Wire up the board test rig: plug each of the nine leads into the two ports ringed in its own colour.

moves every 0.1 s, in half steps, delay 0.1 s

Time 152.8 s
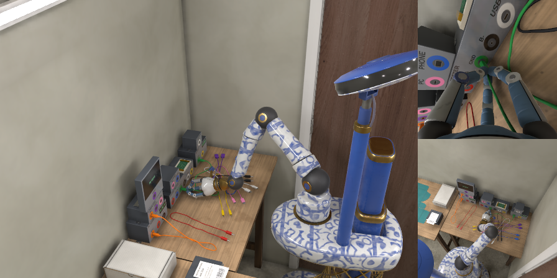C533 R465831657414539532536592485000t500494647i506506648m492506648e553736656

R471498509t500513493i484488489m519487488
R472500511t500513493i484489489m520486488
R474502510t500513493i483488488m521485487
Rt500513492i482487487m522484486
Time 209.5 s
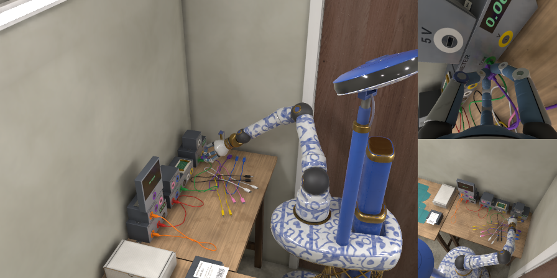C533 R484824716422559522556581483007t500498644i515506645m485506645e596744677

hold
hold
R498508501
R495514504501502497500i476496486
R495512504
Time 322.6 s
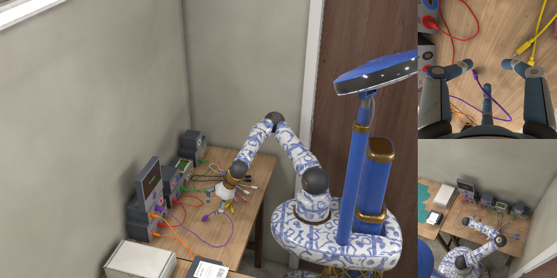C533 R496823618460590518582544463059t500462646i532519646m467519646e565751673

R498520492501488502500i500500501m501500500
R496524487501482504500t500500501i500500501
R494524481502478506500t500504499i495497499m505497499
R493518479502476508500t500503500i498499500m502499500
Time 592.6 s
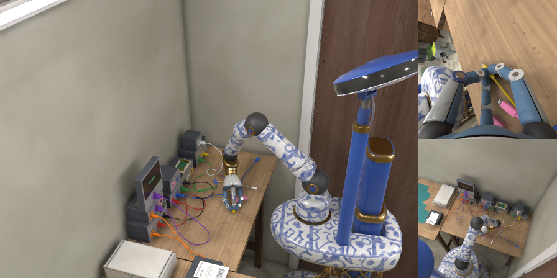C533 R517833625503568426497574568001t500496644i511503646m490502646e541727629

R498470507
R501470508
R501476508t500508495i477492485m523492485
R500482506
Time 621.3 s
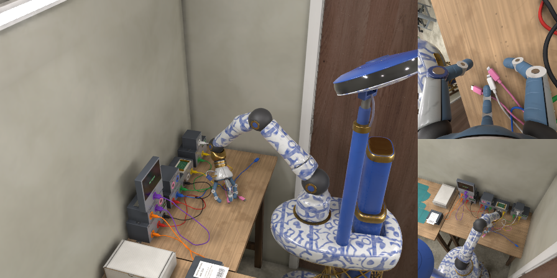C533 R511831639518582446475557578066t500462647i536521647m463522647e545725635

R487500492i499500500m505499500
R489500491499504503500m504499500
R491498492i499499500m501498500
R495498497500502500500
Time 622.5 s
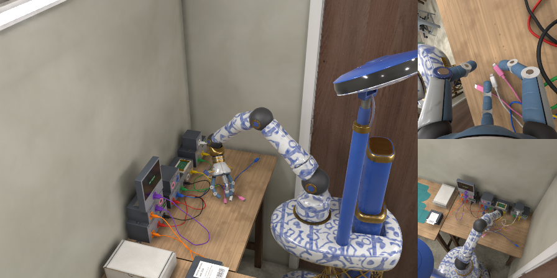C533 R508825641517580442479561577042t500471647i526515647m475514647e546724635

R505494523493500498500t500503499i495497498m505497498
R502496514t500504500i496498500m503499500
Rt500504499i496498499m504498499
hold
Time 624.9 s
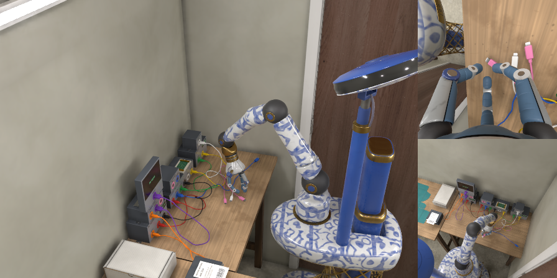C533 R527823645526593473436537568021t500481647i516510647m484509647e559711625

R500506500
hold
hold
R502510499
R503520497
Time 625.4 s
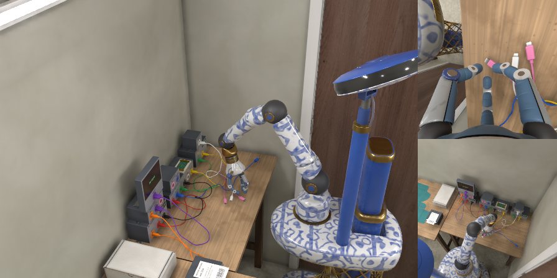C533 R527824645526593473437537568021t500481647i516510647m484509647e558711625

R505526494
R503524495500498500500
R503522497
R500520500
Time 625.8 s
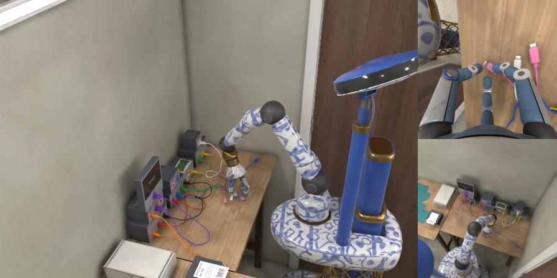C533 R528829644526593473436538567021t500481647i516510647m484509647e556713626

R500514500
R500508500
hold
hold
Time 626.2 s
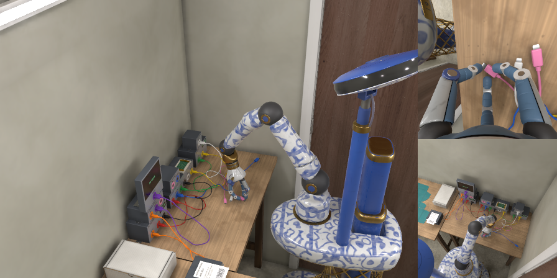C533 R528832644526593473436537567021t500481647i516510647m484509647e554714627

hold
R501500502500498500500
R503500503500494500500
R504500507500490500500
R505500509500488500500
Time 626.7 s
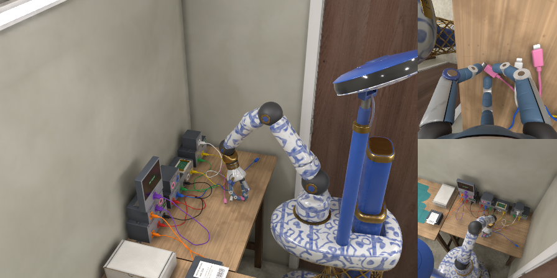C533 R528832644527593474435537566021t500481647i517509647m484509647e554714627

R506500511500484500500i499500500
R507500510500482500500
R508500512500480500500
R509500514501478502500
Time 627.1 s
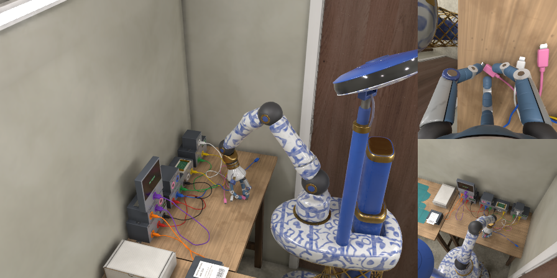C533 R530832646529593477428538558021t500481647i516509647m484509647e554714627

R509500514500478500500
R508498512500480500500
R506500513500480500500
R508500512500480500500
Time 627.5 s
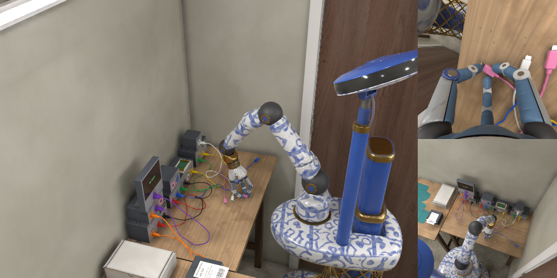C533 R531832649532593481420537547021t500481647i516509647m484509647e555714628

R508500512500480500500
R508500512500480500500
R509500514500478500500
R508498512502480499500
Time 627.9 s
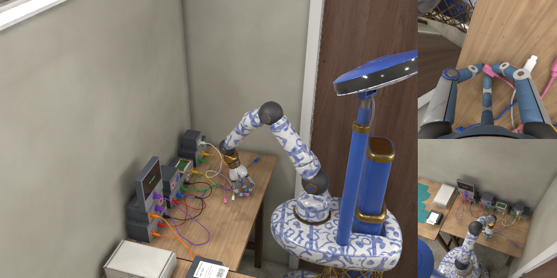C533 R533832652535593486414537534021t500481647i516509647m484509647e555714628

R504496507502488499500i500500499
R501494502500496500500
R500486500
R500478500500502500500t500498500i502501500m498501500
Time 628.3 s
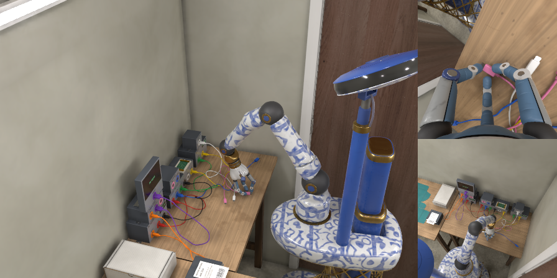C533 R534832654536593490411537526021t500481647i516509646m484509647e555714627

R496480501497514499500
R492488502495524497500
R490494503492530496500m499501500
R490494501492532494500
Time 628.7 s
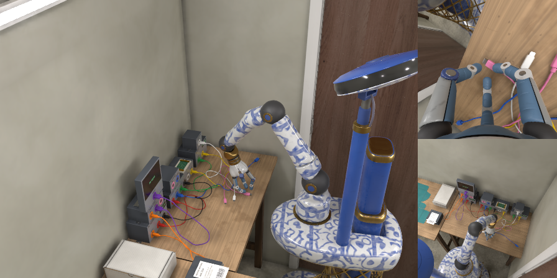C533 R533828654535592485414538533024t500479647i517510646m483510647e556713628

R490494501492534496500
R490494501494534495500
R490492503494532495500
R492492502492532496500
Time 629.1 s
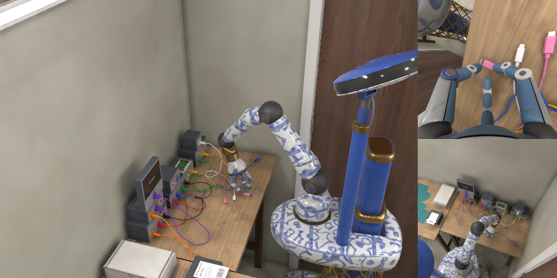C533 R531827654533590472425543550025t500479647i518510646m482510647e555716631

R492494501492532496500
R492494501492534496500
R490494501492532496500
R490494501492532496500
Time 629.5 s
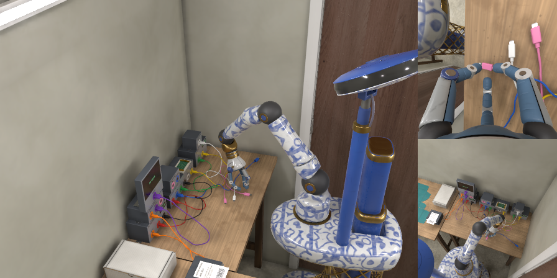C533 R529825654528588461440548564025t500479647i518510646m482510647e555717634

R490492501492532496500
R492492502492532496500
R492494502492532496500
R492494501492532496500
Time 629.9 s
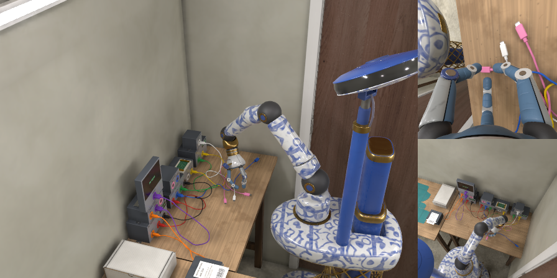C533 R527824654520585450458553573025t500479647i518510646m482510647e555719637

R492492501492532496500
R492492501494532495500
R492494501494532495500
R492494501492532496500
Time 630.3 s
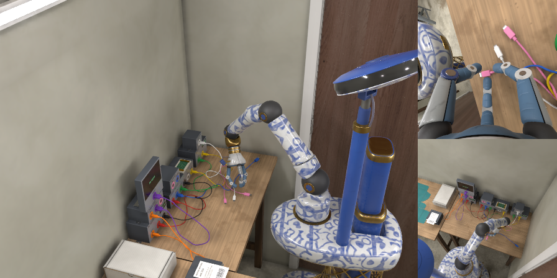C533 R525822654510582443477558578025t500479647i518510646m482510647e556719639

R492494501492534496500
R492492501492534496500
R494492500493532498500
R494494500493530498500
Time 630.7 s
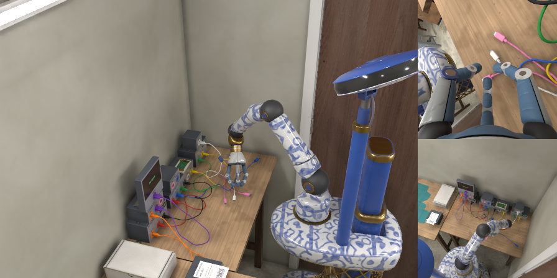C533 R523821653498578438498562578025t500479647i518510646m482510647e558719641

R492494501494528495500
R494494500494526495500
R496496501497516499500
hold
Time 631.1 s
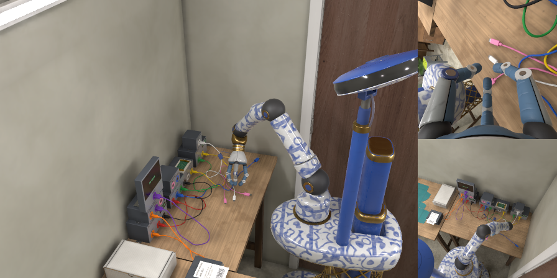C533 R521820653487576436515565574025t500479647i518510646m482510647e559718641

R500500500
hold
R499502496t500501500m501500500
R496520487500496500500i499500500m501499500
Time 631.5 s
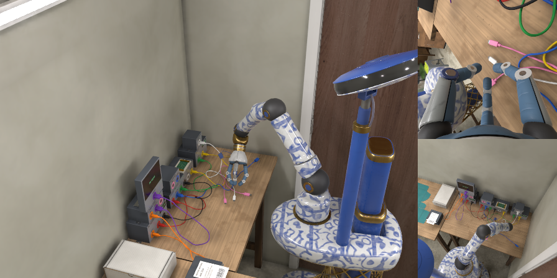C533 R521820653485576436517565574025t500479647i518510646m482510647e560718641

R492538473500490500500
R490548468500488500500
R490548468500490500500
R493538479
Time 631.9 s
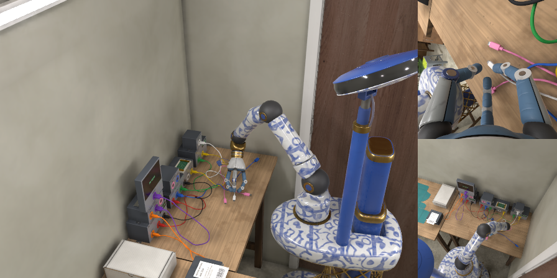C533 R519828648489576435512565575023t500480647i517510646m483510647e556720642

R496526489500498500500
R499518496
R501512497
R502506499
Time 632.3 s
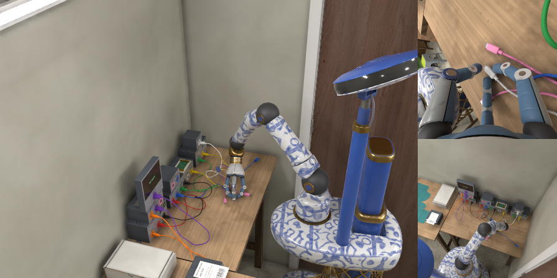C533 R518833646490575435511566575023t500480647i517510646m483509647e553724643

Rm500501500
Ri500501501
Rm499502501
Rt500503500i498501501m502501501
Rt500503498i498500499m503500499
Rt500506498i495498498m506498498
Rt500505498i494498498m506498498
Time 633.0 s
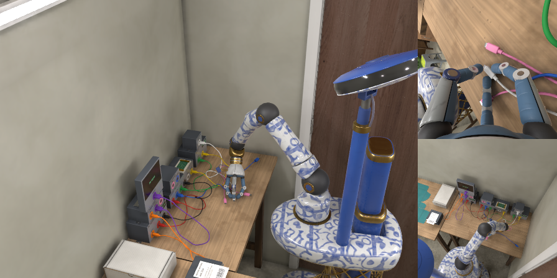C533 R519833646490576435511566575018t500483646i515508646m485508646e553724643

hold
R500500500
Ri497499499m502499499
R500502500m503499498
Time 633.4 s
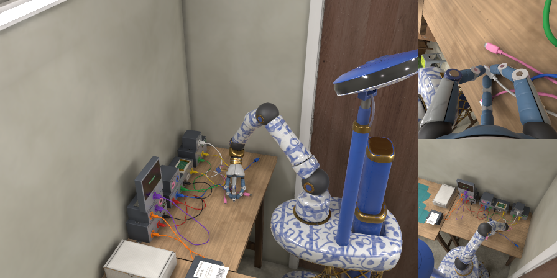C533 R519834646490576435511566575012t500487645i513507646m487507646e553724643

hold
hold
hold
hold
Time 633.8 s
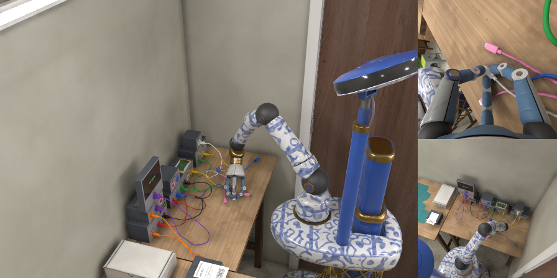C533 R519834646490576435511566575012t500487645i513506645m487506645e553724643

hold
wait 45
R500502500
hold
Ri497500499
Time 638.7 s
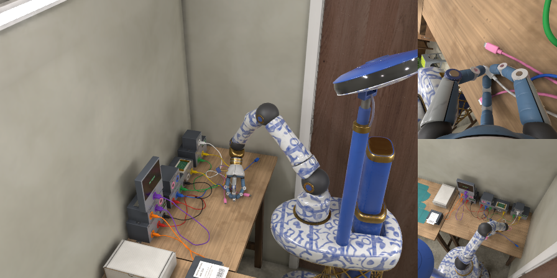C533 R519834646490576435511566575012t500487645i513506645m487506645e553724643

Rm503500499
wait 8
R500498500
R500494500
R501486502
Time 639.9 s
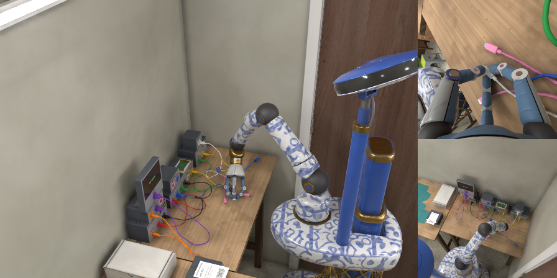C533 R519834646490576435511566575011t500487645i513505645m487506645e553724643

R499480504
R500476506
R502474508
R502472508
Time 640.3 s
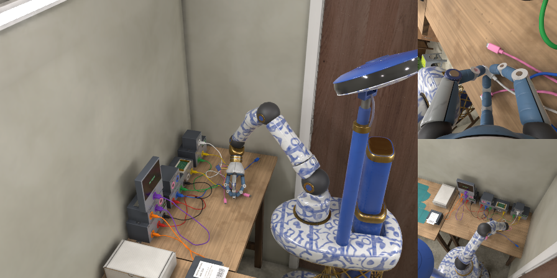C533 R519830647490576435511565575012t500487645i513506645m487506645e554722642

R500476506
R499484503
R499492503
hold
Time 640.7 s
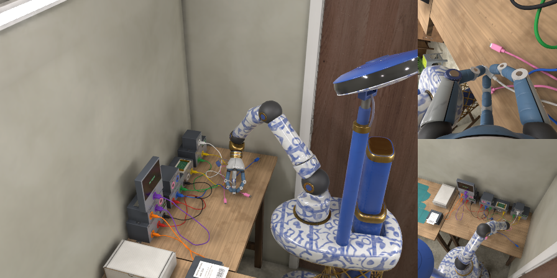C533 R519826648490576435511565575012t500487645i513506645m487506645e556720641

hold
hold
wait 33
R500492500500506500500
R499484503500512500500
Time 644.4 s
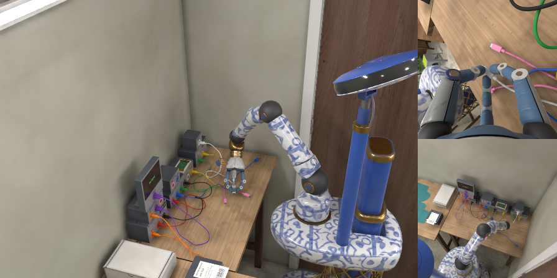C533 R519825648490576435511566575012t500487645i513506645m487506645e556720641

R496480508500520500500
R493480511500528500500
R492482513500536500500
R492482513500540500500
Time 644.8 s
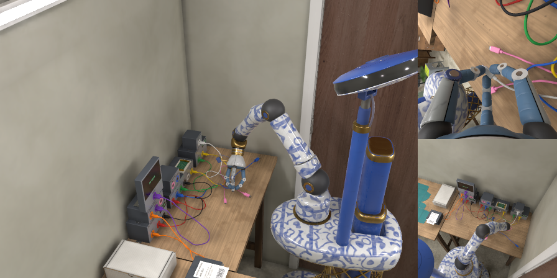C533 R518822649482576437521565573012t500487645i513506645m487506645e559717640

R490484514500542500500
R488486514500542500500
R487486519500542500500
R486486521500542500500
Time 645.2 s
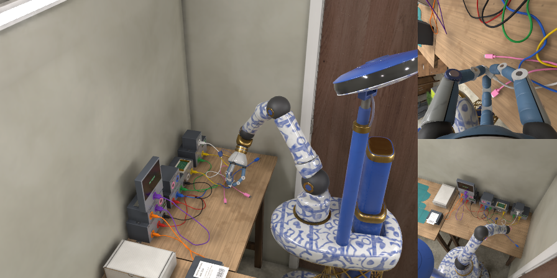C533 R515819652464576445541565563012t500487645i513506645m487506645e564713637

R484490522500542500500
R482490523501542502500
R479490526501542502500
R479492528500542500500
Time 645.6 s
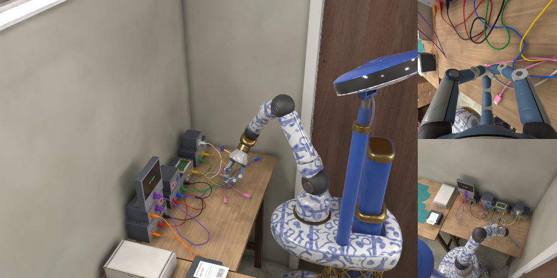C533 R511817657449575458558566548012t500487645i513506645m487506645e568710634

R477494528500542500500
R476492529501542502500
R476494529500542500500
R474494531500542500500
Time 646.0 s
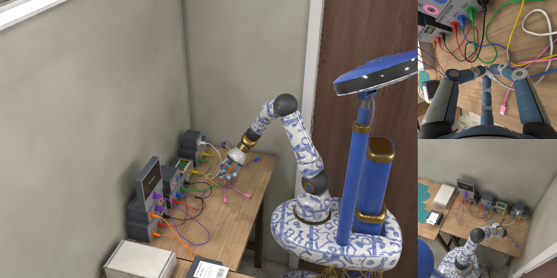C533 R506815664439575475569566528012t500487645i513506645m487506645e570708631

R471494534502542499500
R471496534503542501500
R467498534501542502500
R463502537500542500500
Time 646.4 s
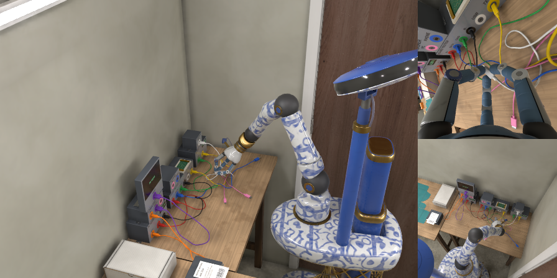C533 R500814672434575495575566506012t500487645i513506645m487506645e570707628

R458506541500542500500
R453512542500540500500
R445520545500534500500
R441528544500526500500
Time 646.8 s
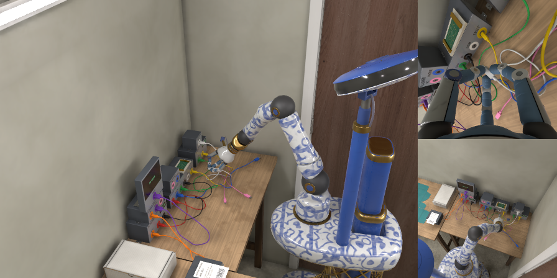C533 R492815681435575514573566483012t500487645i513506645m487506645e565708628

R443530539503518501500
R451528530503510501500
R460524521
R469518516500502500500
